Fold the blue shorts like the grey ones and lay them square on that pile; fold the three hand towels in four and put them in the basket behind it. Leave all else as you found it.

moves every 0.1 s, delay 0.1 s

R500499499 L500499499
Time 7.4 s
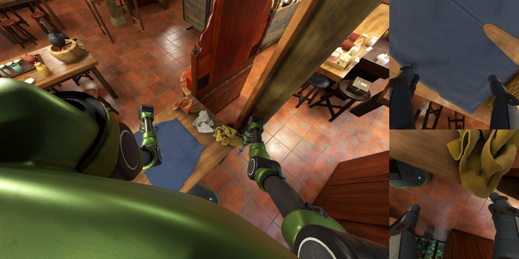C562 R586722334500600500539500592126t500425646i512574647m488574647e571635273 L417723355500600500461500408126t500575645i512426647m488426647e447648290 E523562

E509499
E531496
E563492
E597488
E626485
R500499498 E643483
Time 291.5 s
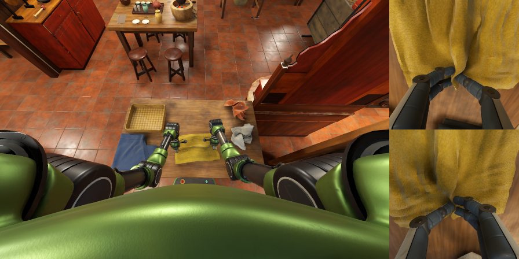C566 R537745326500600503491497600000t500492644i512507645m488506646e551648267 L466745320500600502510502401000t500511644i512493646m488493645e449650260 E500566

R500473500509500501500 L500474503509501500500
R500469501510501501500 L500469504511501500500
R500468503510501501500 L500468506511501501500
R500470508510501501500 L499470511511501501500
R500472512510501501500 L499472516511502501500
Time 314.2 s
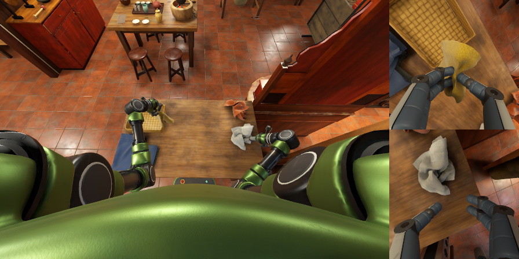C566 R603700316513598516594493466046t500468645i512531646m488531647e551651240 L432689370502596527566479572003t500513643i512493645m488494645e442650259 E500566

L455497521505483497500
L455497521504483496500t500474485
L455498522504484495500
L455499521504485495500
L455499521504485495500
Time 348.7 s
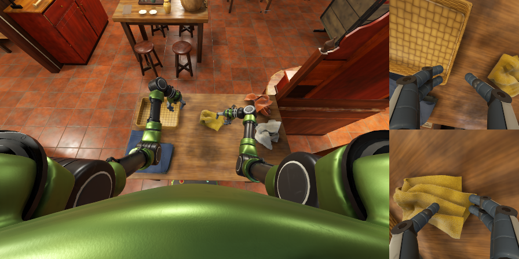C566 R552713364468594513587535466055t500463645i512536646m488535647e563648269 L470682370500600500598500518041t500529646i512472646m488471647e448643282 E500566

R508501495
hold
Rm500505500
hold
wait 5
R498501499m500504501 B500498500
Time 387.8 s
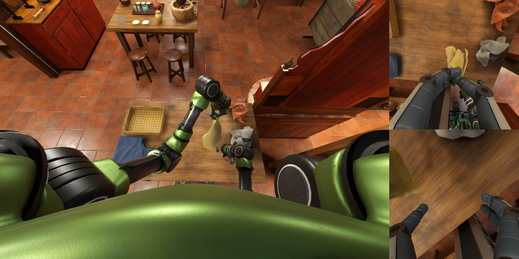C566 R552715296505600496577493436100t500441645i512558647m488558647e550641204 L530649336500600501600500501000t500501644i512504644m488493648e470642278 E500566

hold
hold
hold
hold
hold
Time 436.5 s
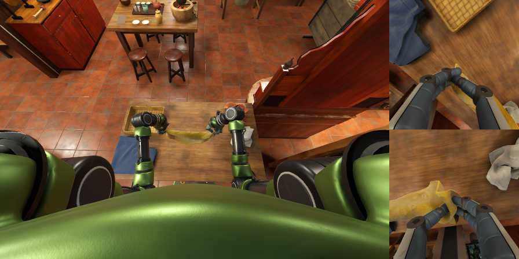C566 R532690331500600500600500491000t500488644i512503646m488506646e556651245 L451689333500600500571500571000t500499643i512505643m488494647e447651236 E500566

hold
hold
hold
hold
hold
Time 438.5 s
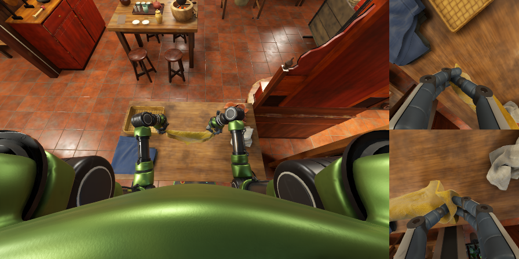C566 R532690331500600500600500491000t500488644i512503646m488506646e556651245 L451689333500600500571500571000t500499643i512505643m488494647e447651236 E500566

hold
hold
hold
hold
hold
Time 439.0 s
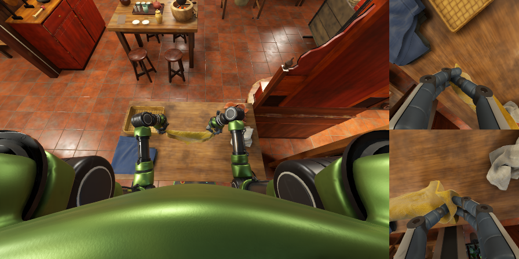C566 R532690331500600500600500491000t500488644i512503646m488506646e556651245 L451689333500600500571500571000t500499643i512505643m488494647e447651236 E500566

R503498494 L503498493
R506497488 L506497486500502500500
R510494479 L510496475500503500500
R512493473 L512495467500505499500
R513493468 L514495462500506499500
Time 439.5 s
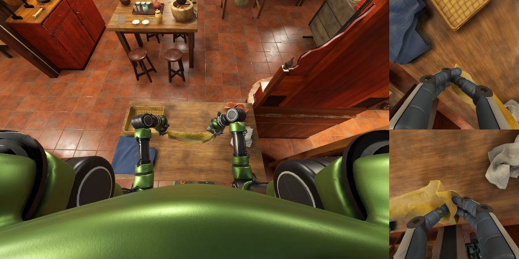C566 R534689328500600500600500491000t500488644i512503646m488506646e556651242 L452689330500600500572500570000t500499643i512505643m488494647e447650233 E500566

R513496467501500500500 L513497461500506499500
R510504471 L510505467
R506514478 L506515476
R502522495 L502523494
R501527512 L501527511
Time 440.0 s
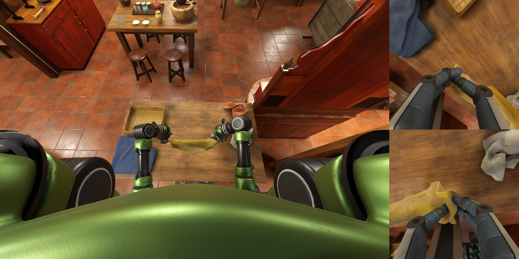C566 R538690316500600500600500491000t500488644i512503646m488506646e556650230 L457690316500600500576499565000t500499643i512505643m488494647e447648219 E500566

R500528525 L500527525
R500527531 L500527531
R500526533 L500526533
R500525533 L500525533
R500524532 L500524532
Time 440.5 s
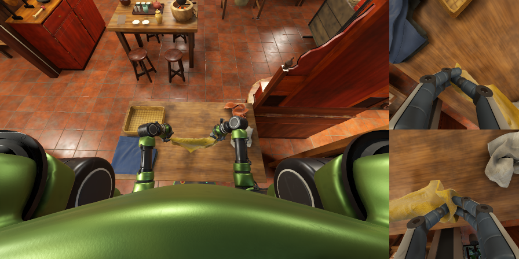C566 R538701326500600500600500491000t500488644i512503646m488506646e556651240 L457702326501600500576500565000t500499643i512505643m488494647e446650229 E500566

R500523532 L500523532
R500523532 L500523532
R500524533 L500524533
R500524532 L500524532
R500524532 L500525532
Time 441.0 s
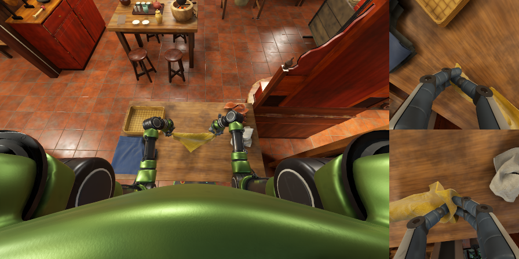C566 R538711339500600500600500491000t500488644i512503646m488506646e556651251 L457711338501600500576500565000t500499643i512505643m488494647e446651241 E500566

R500524531 L500525531
R500525531 L500525531
R500525531 L500525531
R500525531 L500525531
R500525531 L500525531
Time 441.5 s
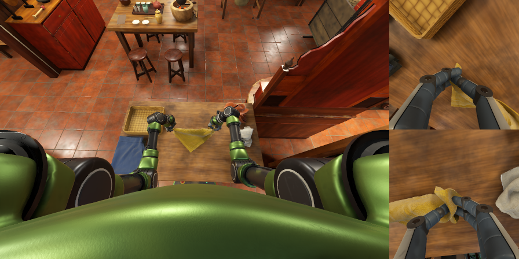C566 R538721352500600500600500491000t500488644i512503646m488506646e556649265 L457721351501600500576500565000t500499643i512505643m488494647e445651255 E500566

R500526531 L500526530
R500527530 L499526530
R500527528 L500527528
R500523523 L500523523
R500518517 L500519517
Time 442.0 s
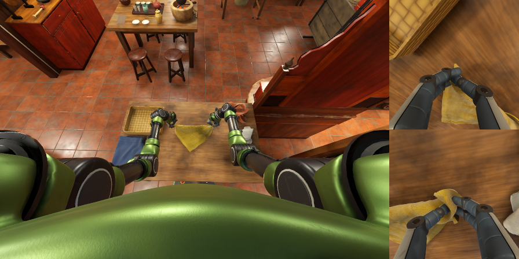C566 R538734366500600500600500491000t500488644i512503646m488506646e556641287 L457734365501600500576500565000t500499643i512505643m488494647e445646275 E500566

R501511509 L500511509
hold
hold
hold
hold
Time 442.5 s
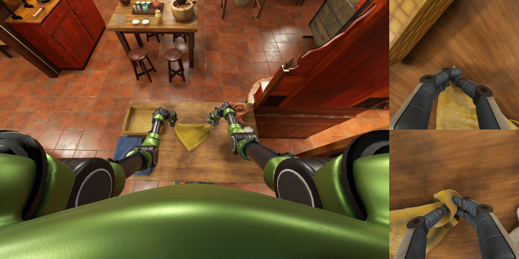C566 R538738369500600500600500491000t500488644i512503646m488506646e556638292 L457738368501600500576500565000t500499643i512505643m488494647e445644279 E500566

hold
hold
R500500499i500476486
R500501499t500522488i500486491m500484491
R500501499t500500498i500508499m500505498
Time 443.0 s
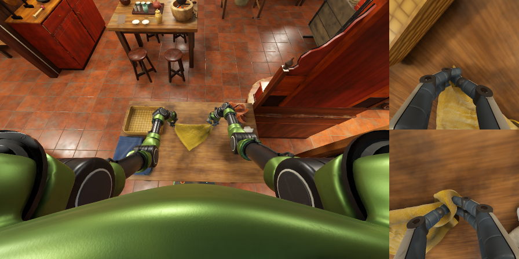C566 R538738369500600500600500491000t500488644i512503646m488506646e556638293 L457738369501600500576500565000t500499643i512505643m488494647e445644279 E500566

R500501499t500483501i500525501m500522500
R500501500t500478502i500527501m500525501
R501501500t500477502i500525501m500524501
R501501500t500490501i500511500m500511500
R501501500500499500500t500498500m500503500
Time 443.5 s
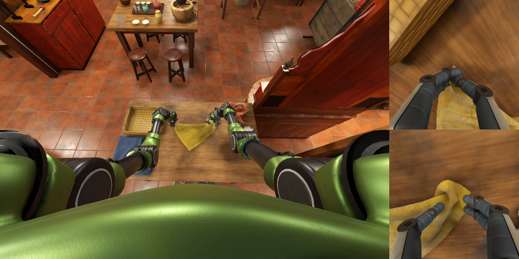C566 R538739369500600500600500491041t500470645i512528647m488528647e556637294 L457738369501600500576500565000t500499643i512505643m488494647e445644279 E500566

R501502499i500499500
R501502499
hold
R500501499
hold
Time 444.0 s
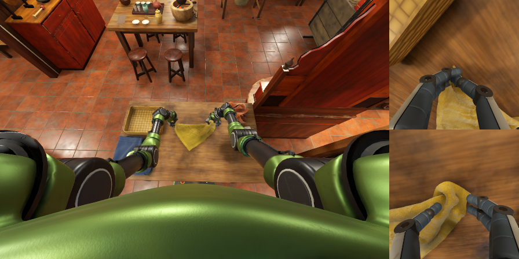C566 R539740370500600500600500492046t500468646i512531647m488531647e556635297 L457738369501600500576500565000t500499643i512505643m488494647e445644279 E500566

hold
R500499499
hold
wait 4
R500498498
hold
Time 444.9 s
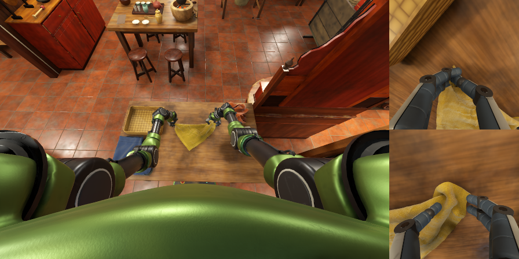C566 R539741370500600500600500492046t500468646i512531647m488531647e556635297 L457738369501600500576500565000t500499643i512505643m488494647e445644279 E500566

hold
hold
R502491498
R503482497500499501500
R503470493500498501500
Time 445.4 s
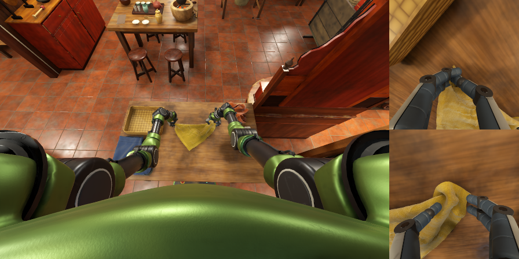C566 R539740370500600500600500492046t500468646i512531647m488531647e556636296 L457738369501600500576500565000t500499643i512505643m488494647e445644279 E500566

R500464487500496501500
R494466481500492500500
R487474477500487500500
R480482474500483500500
R475487472500481500500
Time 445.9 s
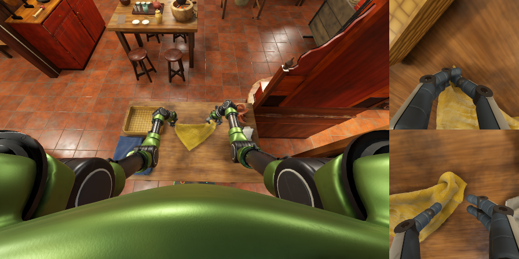C566 R537727364499600500600501503046t500468646i512531647m488531647e555644282 L457738369501600500576500565000t500499643i512505643m488494647e445644279 E500566

R472490469499480500500
R469492467499480500500
R467495466500480500500
R466499464500480500500
R465503465500481500500
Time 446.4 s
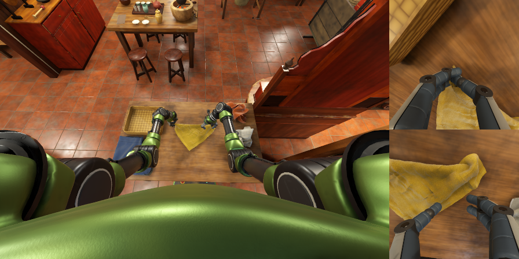C566 R526724353500600500596500528046t500468646i512531647m488531647e553646274 L457738369501600500576500565000t500499643i512505643m488494647e445644279 E500566

R465507465500481500500
R464510466500482500500
R464513467500482500500
R464514467500483500500
R465516467500483500500
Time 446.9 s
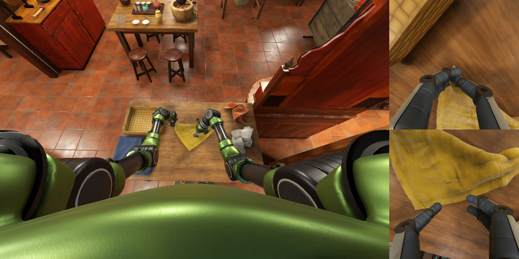C566 R510727338500600500584500554046t500468646i512531647m488531647e549648267 L457738369501600500576500565000t500499643i512505643m488494647e445644279 E500566

R465516467500484500500
R466516469500484500500
R470514473500486500500
R477511479500489500500
R486506487500493500500
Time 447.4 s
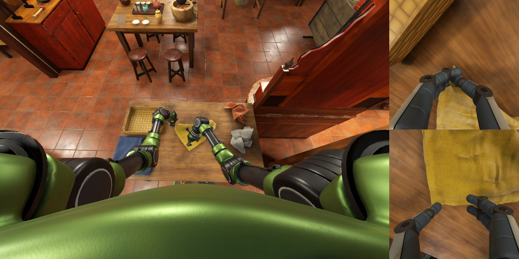C566 R497734326501600501570499572046t500468646i512531647m488531647e545648266 L457738369501600500576500565000t500499643i512505643m488494647e445644279 E500566

hold
hold
hold
hold
hold
hold
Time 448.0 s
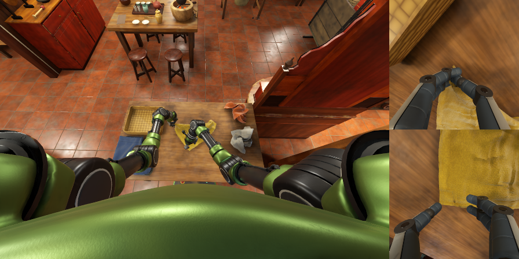C566 R494735323501600501566499575046t500468646i512531647m488531647e545648266 L457738369501600500576500565000t500499643i512505643m488494647e445644279 E500566

R501500499
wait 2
R502505500
R503509501501500500500
R503513501
R503514501
R503514501
